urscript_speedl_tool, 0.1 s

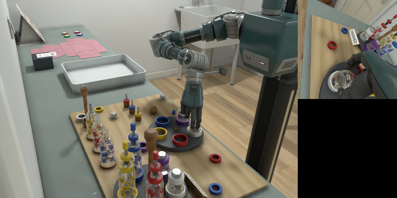R 172 537 844, 1 100 1, -16 1 -99, 47, tips 15 16 124, 24 78 125, 6 78 125, -10 40 65, -21 39 58. Base. Camera 621, 0 47 88, 100 0 0

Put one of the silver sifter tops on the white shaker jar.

speedl(in_tool([-0.013, -0.012, -0.157, 0.00, 0.00, 0.00]), a=5)
rq_move(129)
set_thumb([0.000, 0.000, 0.000])
set_index([0.001, -0.012, 0.000])
set_middle([0.000, 0.000, 0.000])
set_ring([0.000, 0.000, 0.000])
set_little([0.000, 0.000, 0.000])
set_base([0.000, 0.000, 0.00])
